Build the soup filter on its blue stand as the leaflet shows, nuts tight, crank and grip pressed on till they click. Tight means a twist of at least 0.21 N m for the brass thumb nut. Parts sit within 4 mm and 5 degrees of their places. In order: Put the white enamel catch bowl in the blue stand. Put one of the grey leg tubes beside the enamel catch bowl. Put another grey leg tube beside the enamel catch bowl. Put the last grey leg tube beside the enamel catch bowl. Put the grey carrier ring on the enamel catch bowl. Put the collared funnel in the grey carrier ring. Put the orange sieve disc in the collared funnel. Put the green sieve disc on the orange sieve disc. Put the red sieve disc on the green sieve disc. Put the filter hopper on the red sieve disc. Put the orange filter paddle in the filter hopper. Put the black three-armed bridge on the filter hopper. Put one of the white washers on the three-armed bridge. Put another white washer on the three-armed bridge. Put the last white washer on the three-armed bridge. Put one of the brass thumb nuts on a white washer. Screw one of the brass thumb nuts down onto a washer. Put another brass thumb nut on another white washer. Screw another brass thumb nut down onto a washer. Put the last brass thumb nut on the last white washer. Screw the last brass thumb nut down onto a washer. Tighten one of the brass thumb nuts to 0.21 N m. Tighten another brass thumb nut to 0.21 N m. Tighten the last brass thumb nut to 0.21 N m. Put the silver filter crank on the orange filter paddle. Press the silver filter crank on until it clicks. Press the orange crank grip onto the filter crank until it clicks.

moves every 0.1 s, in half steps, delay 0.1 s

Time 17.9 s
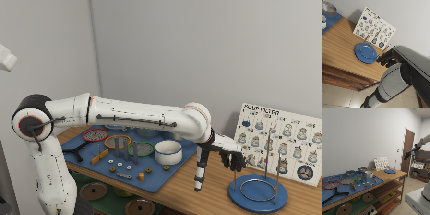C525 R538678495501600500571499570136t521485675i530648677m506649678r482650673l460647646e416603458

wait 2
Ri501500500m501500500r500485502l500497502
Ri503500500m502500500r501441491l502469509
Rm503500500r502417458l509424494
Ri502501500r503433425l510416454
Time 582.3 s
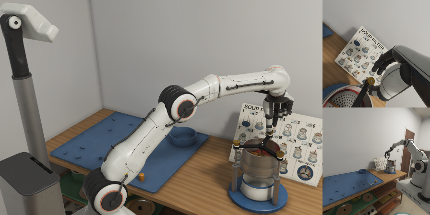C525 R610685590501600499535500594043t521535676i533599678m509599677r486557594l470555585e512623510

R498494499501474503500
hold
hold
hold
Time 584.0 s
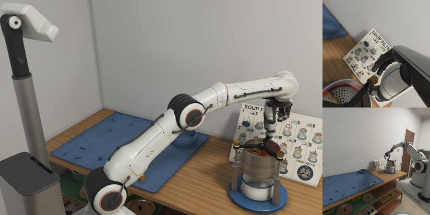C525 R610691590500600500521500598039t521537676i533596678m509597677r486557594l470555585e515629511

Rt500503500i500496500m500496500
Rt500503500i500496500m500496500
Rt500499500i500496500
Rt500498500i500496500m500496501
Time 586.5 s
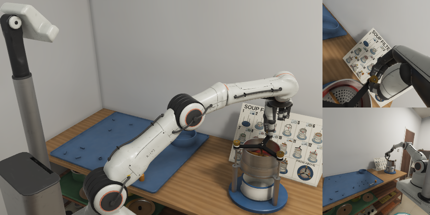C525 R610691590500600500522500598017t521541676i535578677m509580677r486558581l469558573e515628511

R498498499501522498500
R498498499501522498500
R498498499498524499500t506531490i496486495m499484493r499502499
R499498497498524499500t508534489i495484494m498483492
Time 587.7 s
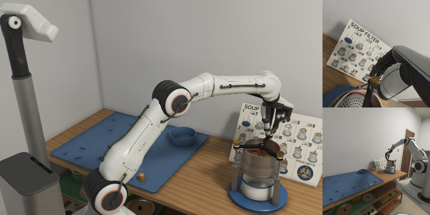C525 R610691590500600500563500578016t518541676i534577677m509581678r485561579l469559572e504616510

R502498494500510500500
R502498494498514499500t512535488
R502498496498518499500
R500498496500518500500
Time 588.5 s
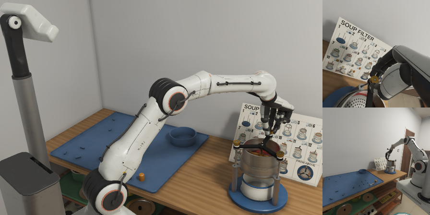C525 R611691590500600501573500569017t517541676i534578678m509581678r485561579l469559572e502614510

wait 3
R499498497t514533489
Rt507516496i498492497m499491496
Rt499500500i500501500m500499500
Rt500499500m500501500
Rt500499500i500502500m500501500
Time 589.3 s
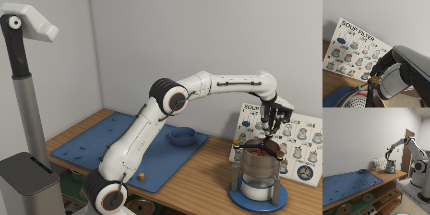C525 R611691590499600501573500569020t517539676i533579678m509582679r485561579l469559572e502614510

Rt501499500i500502500m500502500
Rt501497500i500503500m500503500
Rt502492500i500514500m500513499r500499502l500500503
Rt503492500i500519499m500515499r500497509l501497507
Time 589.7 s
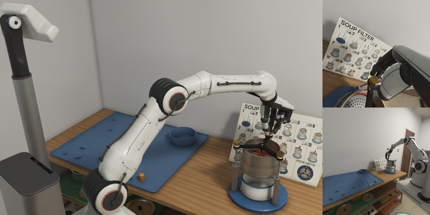C525 R611691589499600501573500568030t518535676i534586678m509588679r485561580l469559573e502614510

Rt503496500i500513500m500511499r500498506l501498505
Rt502501500m500504500l501498507
Rt501504500r501498505l501499506
Ri500499500l501498504
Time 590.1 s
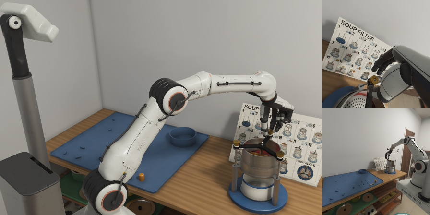C525 R611691590499600501573500568045t521533676i534599678m509599678r486558588l469556582e502614510

Rr500498504l501500502
Rr500500503l500500501
hold
Rr500501502
hold
R498494499l501500500
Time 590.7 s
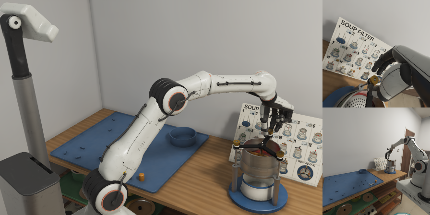C525 R611691590499600501573500568043t521535676i534598678m509599678r486557594l469556584e502614510

R496488498
R497478497
R497468497
R487464486500492500500
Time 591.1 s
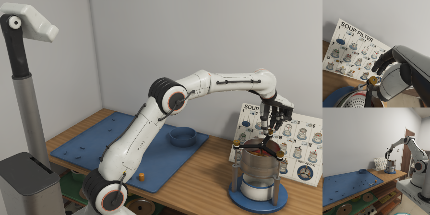C525 R610687589499600501573500568043t521535676i534598678m509599678r486557594l470556584e501613509

R470466472500478500500
R454468459500468500500
R445474455500464500500
R441480455499462502500
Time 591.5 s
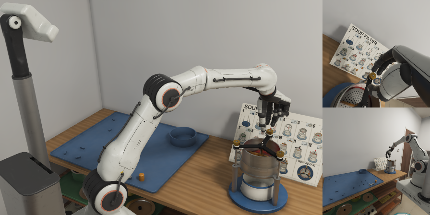C525 R604681583501600500560499580042t521535676i534598678m509599678r486557594l470556584e497609505

R438488463501460503500
R434496470501462503500
R432502476498462504500
R434506481498462504500
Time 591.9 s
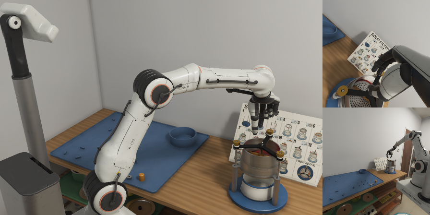C525 R588680576501600501531499595042t521535676i534598678m509599678r486557594l470556584e489601498

R440508483498462504500
R441510481498468504500
R443516480498478504500
R452516480499484502500
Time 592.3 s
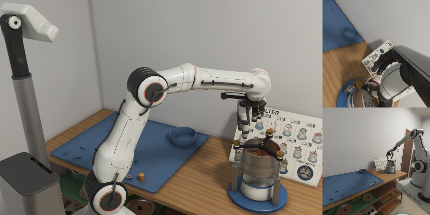C525 R576682572501600500509500600042t521535676i534598678m509599678r486557594l470556584e485599495

R462514482499488502500
R479510489
hold
R496500498
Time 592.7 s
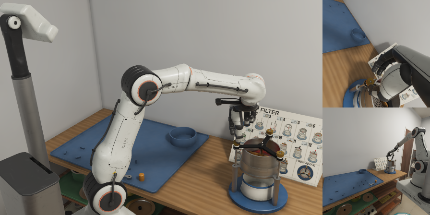C525 R571685570501600500504500600042t521535676i534598678m509599678r486557594l470556584e482597494

hold
hold
R499504497
R499512497502498501500
R498520499
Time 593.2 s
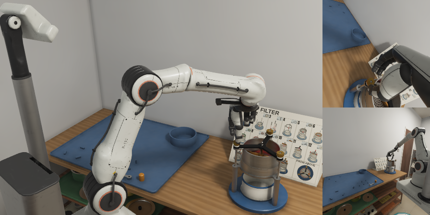C525 R571686570500600500504500600042t521535676i534598678m509599678r486557594l470556584e483598494

R498522499
R498518499
R499512497
R499506497500500500500
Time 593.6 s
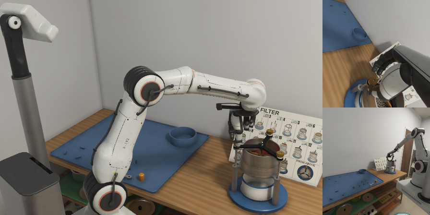C525 R571690570500600500503500600042t521535676i534598678m509599678r486557594l470556584e484598494

hold
R498498499
hold
Rt500499501m500499500
Rt500503501i500496500m500495500
Rt500504500m500495500
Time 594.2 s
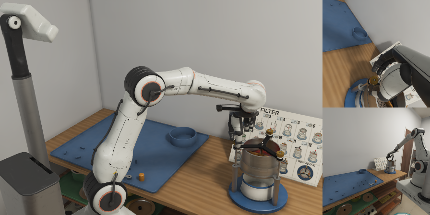C525 R571691570500600500503500600043t521534676i534598678m509599678r486557594l470556584e485598495

Rt500506500i500496500m500495500
Rt500505500i500495500m500495500
Rt500500499m500495500
Rt500499499i500495500m500495500
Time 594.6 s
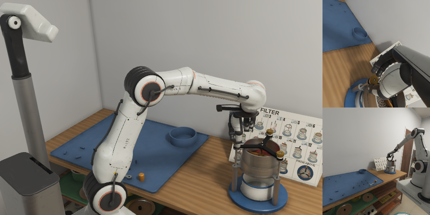C525 R571691570500600500503500600032t521538677i534591678m509591678r486557594l470556584e484598495

Ri500495500m500495500
Ri500495500m500495500
Ri500495500m500495500
Ri500495500m500495500
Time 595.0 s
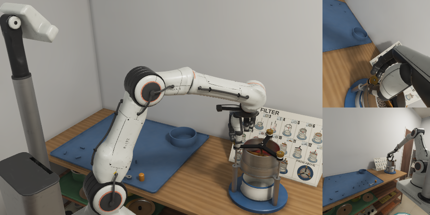C525 R571691570500600500503500600027t521537676i534585678m509584678r486557594l470556584e484598495

Ri500495500m500495500
Ri500495500m500494500
Ri500495500m500500499
Ri500494500
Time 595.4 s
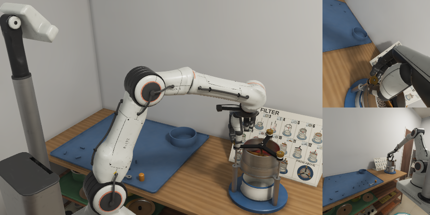C525 R571691570500600500503500600022t521536676i534579678m509580679r486557594l470556584e485598495

Rt501510498i499496498m499494497r500500499
Rt502520496i498493496m499488496r500500496l500500497
Rt502523494i497491495m499487495l501500496
Rt502525493i497489496m499486494r500500496
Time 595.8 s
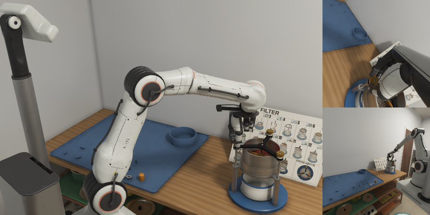C525 R571691570500600500503500600018t522539676i534578678m509579678r486557591l470556583e484598495

Rr500500496l501501496
Rr500500496
Rr500501496l500501497
Rr499501496l500501497
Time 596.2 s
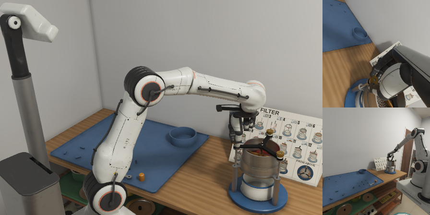C525 R571691570500600500503500600018t522539676i533578678m508579678r487557587l470557578e484598495

hold
R499498497500506500500t501524493r499501496l500501497
R499498497500514500500
R498498499500520500500m500487494r500502498l500501498
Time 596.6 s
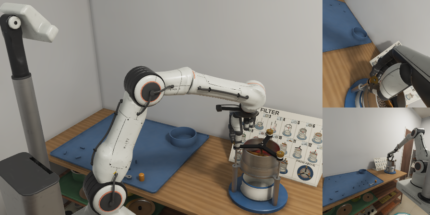C525 R571691570500600500505500600017t522540676i533578678m508579678r486557583l469558575e484598494

R500498500498522499500
R501498498498522499500r500502499l500501499
R501498498501524498500
R501498498501524498500r499502499
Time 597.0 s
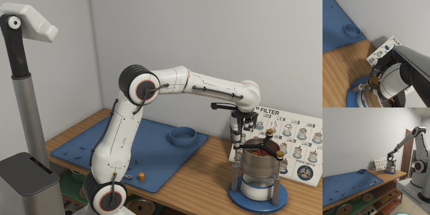C525 R571691570499600500522500597017t519540676i533577678m509579678r486560580l469559573e479596493

R501498498500524500500t506524494
R501498498498524499500t507526493m499485493
R501498498499524497500t508530491i497488495m499483492r500501499
R501498498501524498500t509533489i497486494m498482491
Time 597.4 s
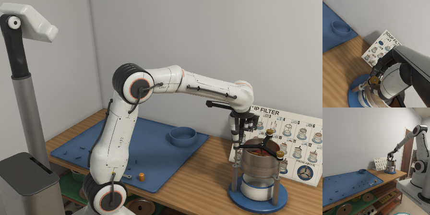C525 R571691570499600500540500592017t517540676i533577678m509580679r485561580l469560573e475594492

R501498498500524500500t510535488i497485493m498481490
R501498498498524499500
R501498498499524497500t511534489
R501498498501518498500
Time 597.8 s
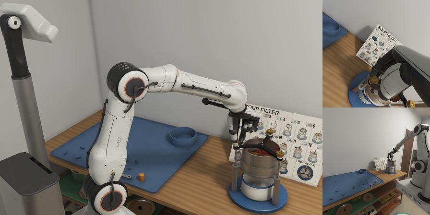C525 R571691570499600500555500583016t516540676i534576677m509579678r486561579l469560572e472593491

R499498497500510500500
Rt512535488i496486494
hold
hold
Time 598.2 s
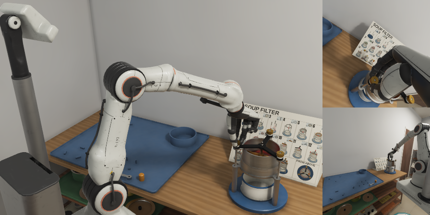C525 R572691570500600500560500580016t516540676i534576677m509579678r486561579l469560572e471593491

R499498497500506500500t513535488
R501498498500516500500
R501498498498522499500
R499498497498524499500
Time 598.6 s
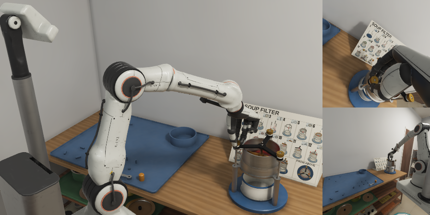C525 R572691570499600501564500577016t517540676i534576677m509579678r486561579l469560572e470593491

R499498497501524498500t514535488
R501498498501524498500
R501498498498524499500
R501498498498526499500
